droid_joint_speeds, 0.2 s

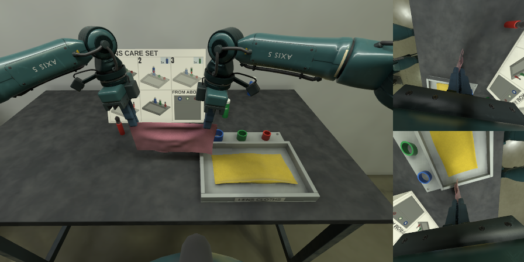R joints 101 19 -97 80 -76 81 -28, 514 -32 179, 1 15 -99, -100 4 0, 2. L joints 91 38 -83 83 -83 93 -46, 524 179 179, -3 -14 -99, 100 -4 -2, 2. Torso joints 422. Base. Head 0 41. Camera 114 -1 498, 75 0 -66, 0 -100 0

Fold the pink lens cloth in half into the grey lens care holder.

[-0.03, 0.55, 0.00, 0.12, -0.04, 0.08, -0.46, 0.96, 0.01, -0.65, -0.02, -0.35, -0.05, -0.05, 0.31, 0.97, 0.001, 0.000, 0.000, 0.00, 0.00, 0.00]
